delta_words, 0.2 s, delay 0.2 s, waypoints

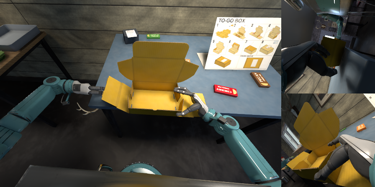R 175 456 288, -99 13 10, 8 -16 98, 96, tips 15 -19 119, 21 101 126, 11 115 120. L -197 467 352, 74 59 34, -68 60 43, 56, tips 15 -11 124, 21 -82 126, 4 -83 125. Base. Head 4 54. Camera 1325, 0 81 59, 100 0 0

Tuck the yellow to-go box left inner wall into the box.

R down 8 tipnear 4t500501501i500502500m493497501 L up 10 away 15 tipaway 0 close 1t500499499i500500499m499500500 B501500500 E501500
